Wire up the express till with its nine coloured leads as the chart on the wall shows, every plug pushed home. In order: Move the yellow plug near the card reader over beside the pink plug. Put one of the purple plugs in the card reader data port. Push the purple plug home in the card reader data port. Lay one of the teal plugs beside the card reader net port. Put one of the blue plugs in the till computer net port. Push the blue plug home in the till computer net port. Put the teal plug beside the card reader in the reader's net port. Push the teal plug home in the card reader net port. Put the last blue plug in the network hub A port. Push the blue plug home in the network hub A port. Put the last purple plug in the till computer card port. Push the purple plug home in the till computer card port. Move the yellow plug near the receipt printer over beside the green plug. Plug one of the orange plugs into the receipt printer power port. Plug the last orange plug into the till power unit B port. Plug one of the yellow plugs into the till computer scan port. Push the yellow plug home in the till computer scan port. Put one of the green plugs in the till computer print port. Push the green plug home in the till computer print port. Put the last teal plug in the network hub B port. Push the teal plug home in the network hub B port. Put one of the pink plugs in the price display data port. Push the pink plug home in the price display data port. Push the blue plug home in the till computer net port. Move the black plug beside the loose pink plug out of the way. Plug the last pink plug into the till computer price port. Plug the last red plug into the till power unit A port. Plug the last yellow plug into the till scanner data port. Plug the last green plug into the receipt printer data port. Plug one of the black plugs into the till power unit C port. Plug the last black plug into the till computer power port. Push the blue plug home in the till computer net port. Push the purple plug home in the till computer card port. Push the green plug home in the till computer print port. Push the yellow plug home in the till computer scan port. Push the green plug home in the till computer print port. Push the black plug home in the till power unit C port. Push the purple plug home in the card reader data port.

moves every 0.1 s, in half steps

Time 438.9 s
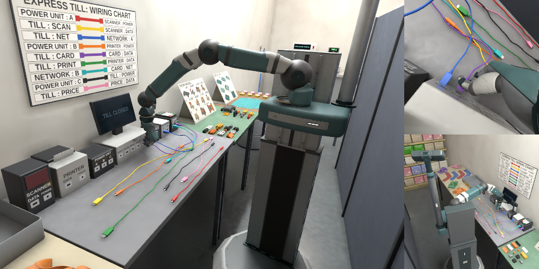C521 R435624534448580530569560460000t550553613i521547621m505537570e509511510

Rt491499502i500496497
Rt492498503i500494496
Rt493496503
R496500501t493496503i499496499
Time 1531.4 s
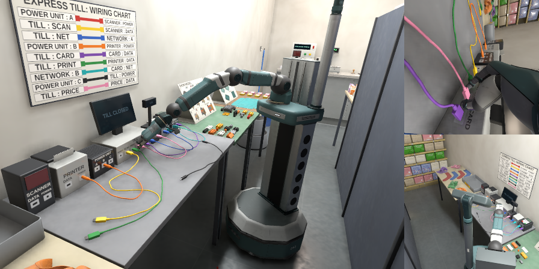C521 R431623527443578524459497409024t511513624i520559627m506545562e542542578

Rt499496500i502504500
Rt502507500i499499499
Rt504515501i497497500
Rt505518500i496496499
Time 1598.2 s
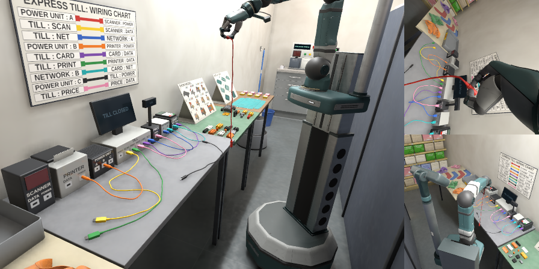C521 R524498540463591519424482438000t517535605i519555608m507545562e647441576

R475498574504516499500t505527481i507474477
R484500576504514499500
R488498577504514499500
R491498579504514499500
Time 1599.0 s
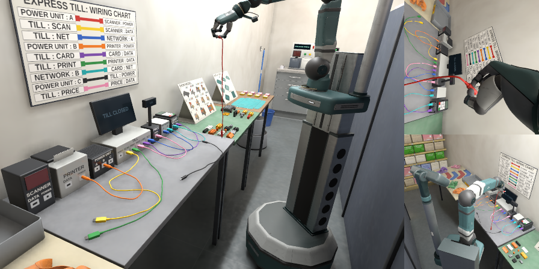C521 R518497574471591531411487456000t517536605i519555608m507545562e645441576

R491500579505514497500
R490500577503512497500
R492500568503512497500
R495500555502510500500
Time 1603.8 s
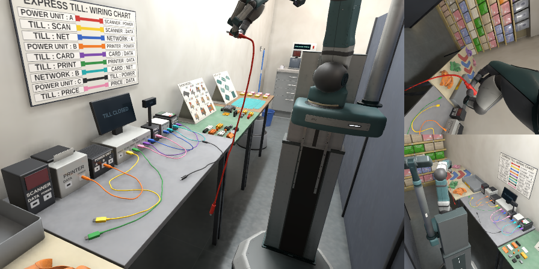C521 R519498407458590509460491409000t518535606i519555608m507546562e616441483

B546500500
B538500500
B529500500
B520500499
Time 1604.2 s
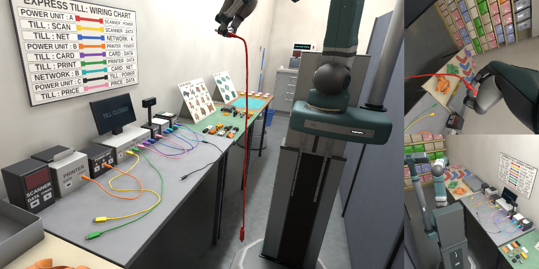C521 R511498390458590510460491409000t518535606i519555608m507546562e609441468

B511500500
hold
B501500500
B501500500
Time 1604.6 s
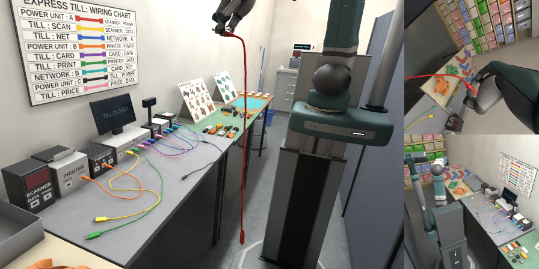C521 R510497386458590509460491409000t518535606i519555608m507546562e608441465

B503500500
B504500500
B505500500
B506500500
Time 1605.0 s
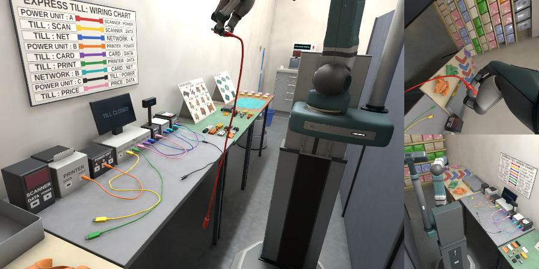C521 R509497385458590509460491409000t518535606i519555608m507546562e608441464

B507500500
B508500500
B509500500
B509500500
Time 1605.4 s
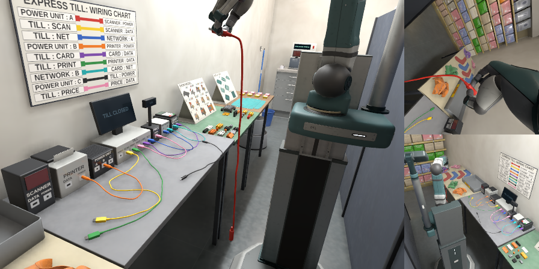C521 R508497382458590509460491409000t518535606i519555608m507546562e606441460

B509500500
B510500500
B511500500
B511500500
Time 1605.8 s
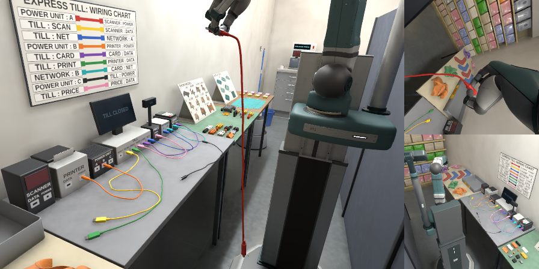C521 R506497378458590509460491409000t518535606i519555608m507546562e604441456

B510500500
B510500499
B511500499
B511500500
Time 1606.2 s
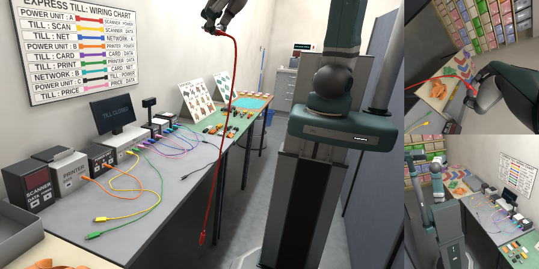C521 R504497374458590509459491409000t518535606i519555608m507546562e603441452

B511500500
B510500500
B509500500
B509500500
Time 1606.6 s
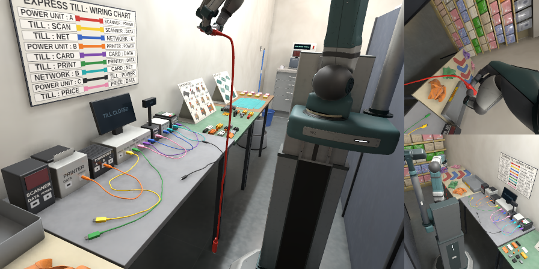C521 R503497370458590509459491409000t518535606i519555608m507546562e601441448

B508500500
B508500500
B507500500
B506500500
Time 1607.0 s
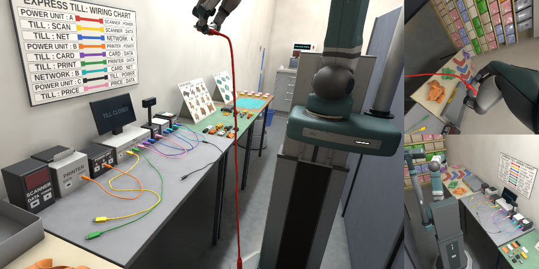C521 R501497367458590509459491409000t518535606i519555608m507546562e600441445

B505500500
B504500500
B503500500
hold
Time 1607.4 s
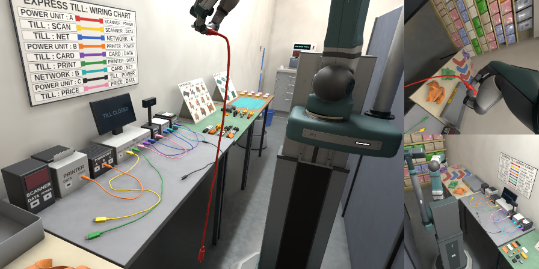C521 R500497365458590509459491409000t518535606i519555608m507546562e599441444

B501500500
hold
hold
B501500500
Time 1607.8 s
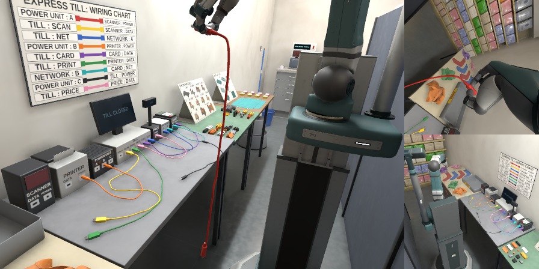C521 R500497365458590509459491409000t518535606i519555608m507546562e599441443

hold
B502500500
hold
B502500500
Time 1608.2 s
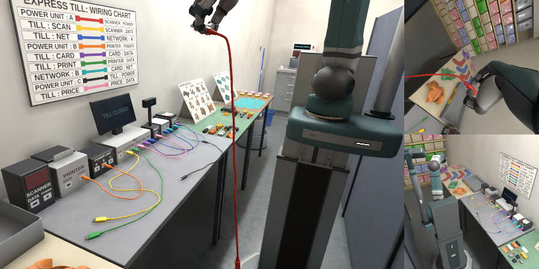C521 R500497364458590509459491409000t518535606i519555608m507546562e598441443

B503500500
B503500500
B503500500
B504500500
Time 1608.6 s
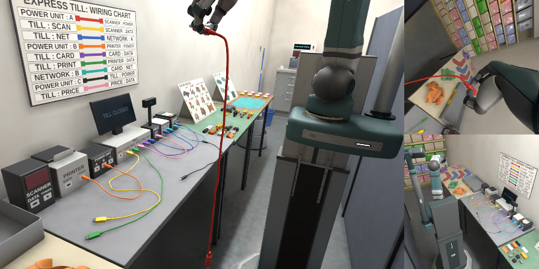C521 R499497363458590510459491409000t518535606i519555608m507546562e598441442

B504500500
B504500500
B504500500
B505500500
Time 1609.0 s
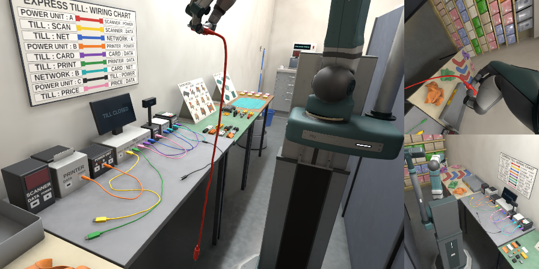C521 R499497362458590509459491409000t518535606i519555608m507546562e597441440

B505500500
B505500500
B505500500
B505500500
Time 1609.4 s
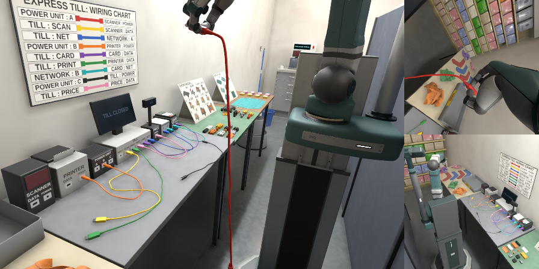C521 R498497360458590509459491409000t518535606i519555608m507546562e596441438

B505500499
B505500499
B506500500
B506500500
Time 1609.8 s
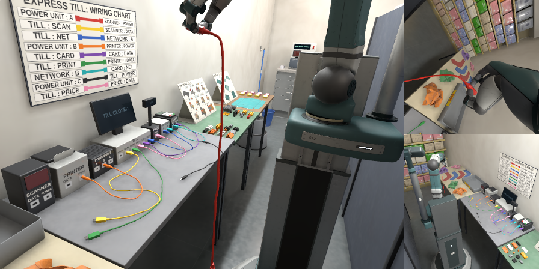C521 R497497358458590510459491409000t518535606i519555608m507546562e595441436

B506500500
B505500500
B505500500
B505500500
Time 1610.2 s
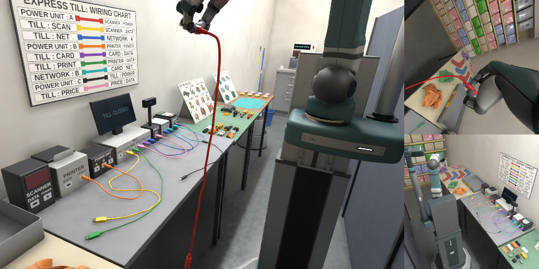C521 R496497355458590510459491409000t518535606i519555608m507546562e595441434

B505500500
B505500500
B505500500
B505500500
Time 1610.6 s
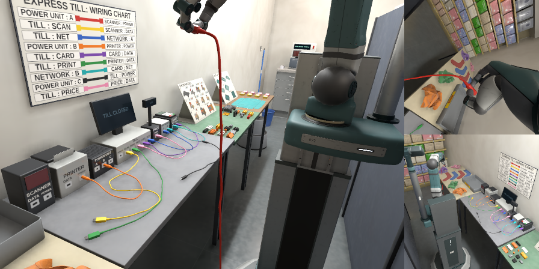C521 R495497353458590510459491409000t518535606i519555608m507546562e594441432

B505500500
B505500500
B504500500
B504500500
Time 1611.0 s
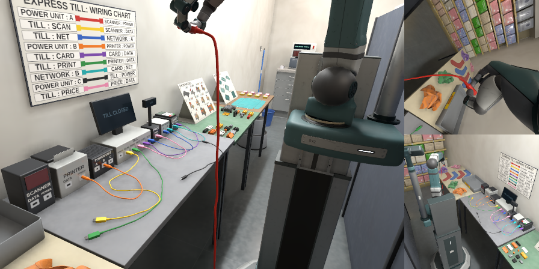C521 R494497352458590510459491409000t518535606i519555608m507546562e593441430

B504500500
B504500500
B503500500
B503500500
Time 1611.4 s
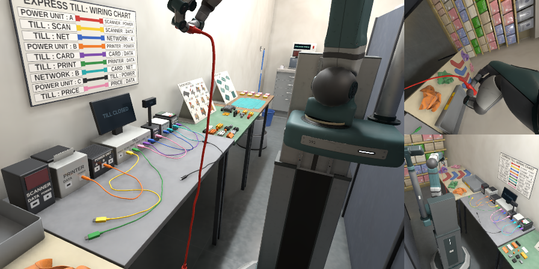C521 R494497350458590510459491409000t518535606i519555608m507546562e592441428

hold
B502500500
Rt502514492i502487491
B502500500
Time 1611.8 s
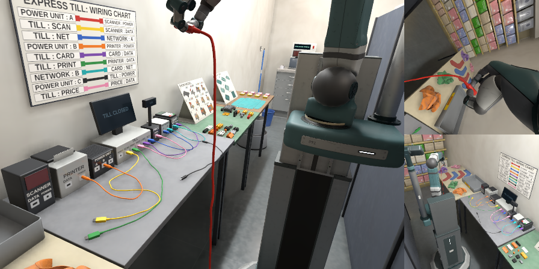C521 R493497349458590510459491409000t518535606i519555608m507546562e592441428

hold
hold
hold
B506500500
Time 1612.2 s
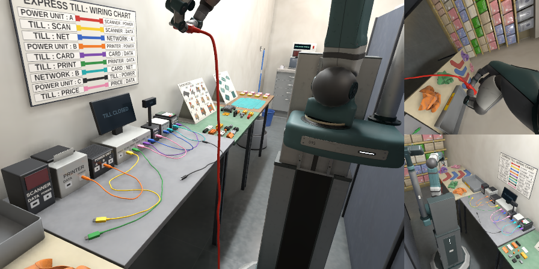C521 R493497349458590510459491409000t517535606i520555608m507546562e592441427

B519500500
B534500499
B547500499
B554500499
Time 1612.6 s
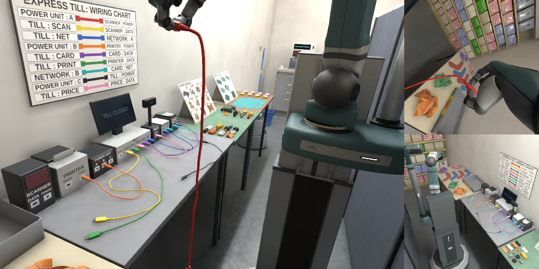C521 R488497337458590509459491409000t517535606i520555608m507546562e587441416

B555500499
B550500499
B540500499
B525500500
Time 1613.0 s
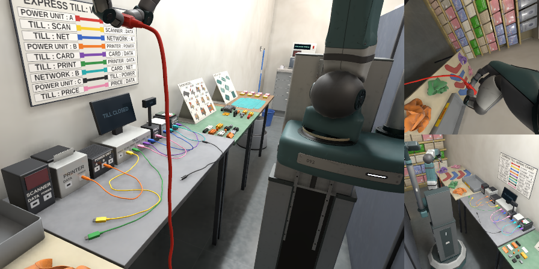C521 R480498319458590510459491409000t517535606i520555608m507546562e578441396

B509500499
B501500496
B500500489
B502500482
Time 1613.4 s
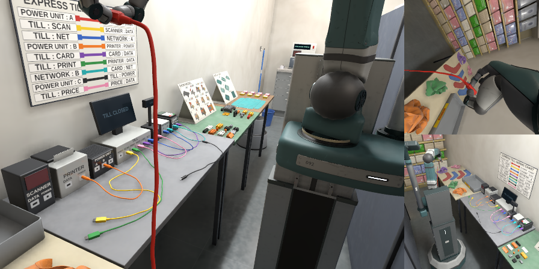C521 R477497318458590510458491410000t517535606i520555608m507546562e577441394

B504500474
R498500500 B506500468
B507500462
R500500500500500500500 B507500456
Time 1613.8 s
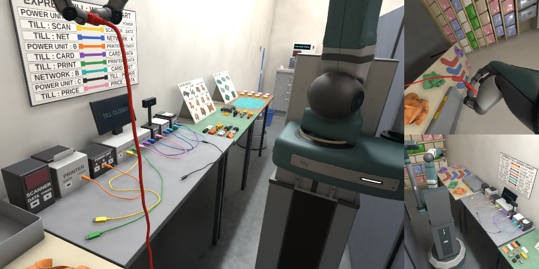C521 R468497326460590514450491414000t517535606i520555608m507546562e574441393

R500500500 B508500449
Rt504514493i502486491 B509499444
B510499439
R498500500 B511499435
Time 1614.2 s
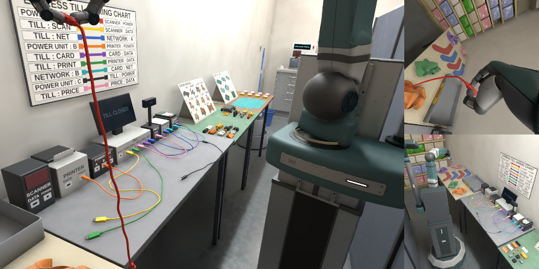C521 R453497344462590521436491424000t519535606i519555608m507546562e570441392

B511499430
B512499426
B512499423
B513499421
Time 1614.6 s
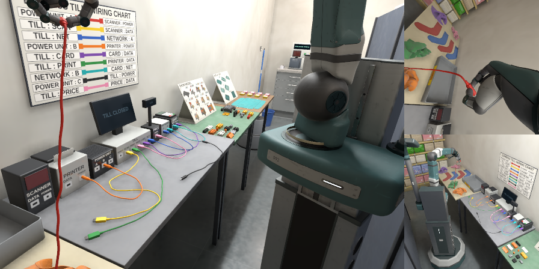C521 R439497371468590528421491439000t520535606i519555608m507546562e563441392

B513499418
B514499416
B514499416
R500500502 B514499415
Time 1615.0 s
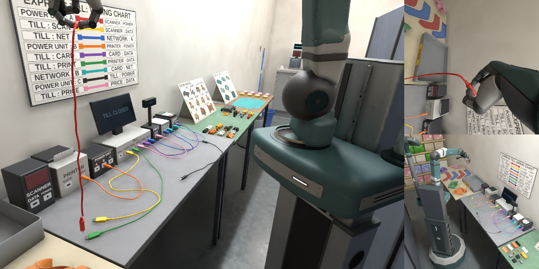C521 R430497404476590535408491461000t520535606i519555608m507546562e556441394

B514499415
R500500502 B514499415
B513499417
Rt501514492 B513499419
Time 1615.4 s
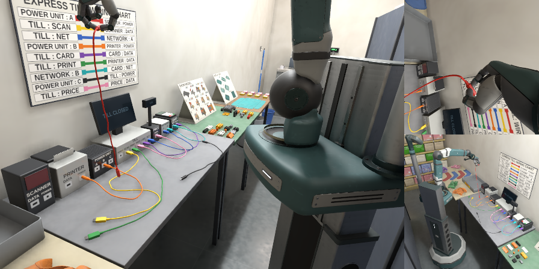C521 R430497435484590540402491482000t520535606i519555608m507546562e550441398

B513499421
B513499424
B512499427
B511499432
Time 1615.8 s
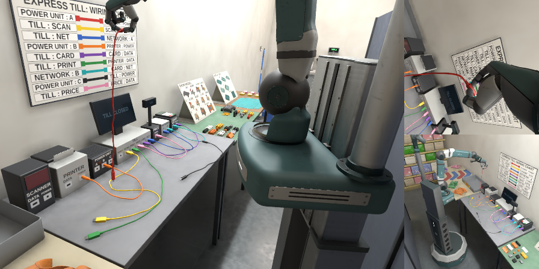C521 R438497469495590543401491508000t519535606i519555608m507546562e545441402

B510499436
B510499441
B509499446
B508499452
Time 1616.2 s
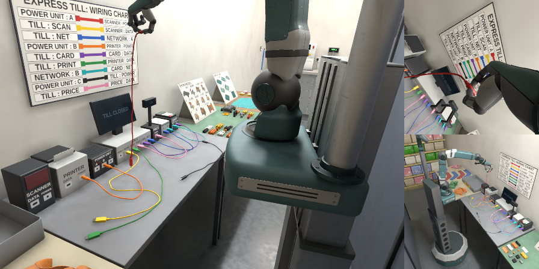C521 R449497492503590543404491526000t519535606i519555608m507546562e541441406

R500500498 B507499458
B506499464
Rt500514493 B504499470
B503499477
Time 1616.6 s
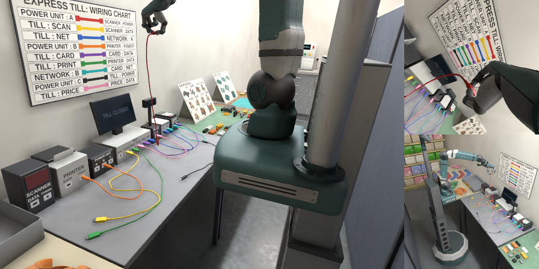C521 R457498504508590542407491537000t519535606i519555608m507546562e540441409

B503499484
R500498498 B502499490
hold
hold
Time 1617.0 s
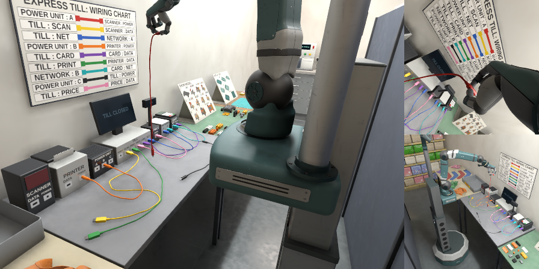C521 R460497508509590542409491540000t518535606i519555608m507546562e540441410

hold
hold
hold
B500500500
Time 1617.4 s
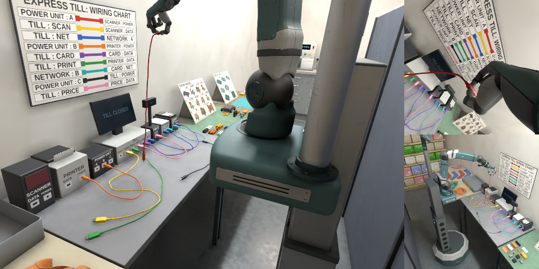C521 R460497508509590542409491540000t518535606i519555608m507546562e540441410

hold
hold
hold
hold
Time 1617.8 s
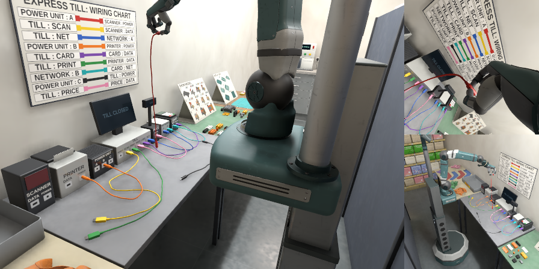C521 R460497508509590542409491540000t518535606i519555608m507546562e540441410

hold
hold
hold
hold
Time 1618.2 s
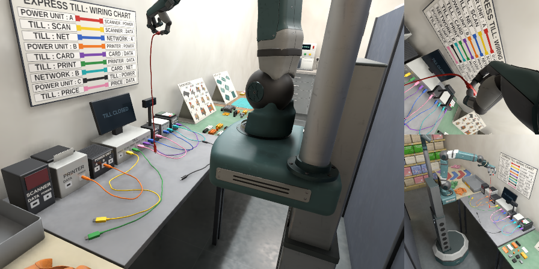C521 R460497508509590542409491540000t518535606i519555608m507546562e540441410

hold
hold
hold
hold
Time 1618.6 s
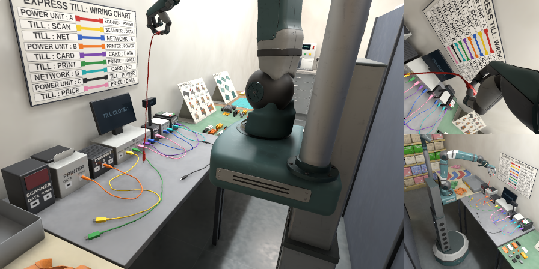C521 R460497508509590542409491540000t518535606i519555608m507546562e540441410

hold
hold
hold
hold
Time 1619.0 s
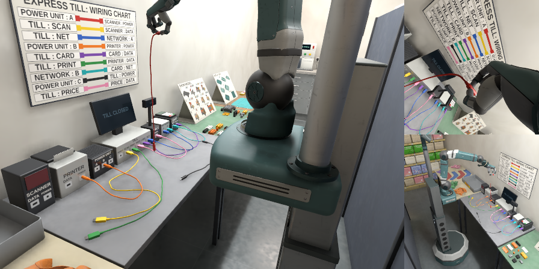C521 R460497508509590542409491540000t518535606i519555608m507546562e540441410

hold
hold
hold
hold
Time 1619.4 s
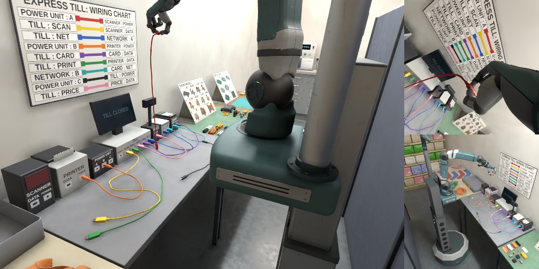C521 R460497508509590542409491540000t518535606i519555608m507546562e540441410

hold
hold
hold
hold
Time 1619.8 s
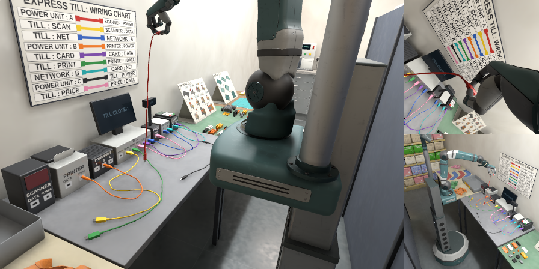C521 R460497508509590542409491540000t518535606i519555608m507546562e540441410

hold
hold
hold
hold
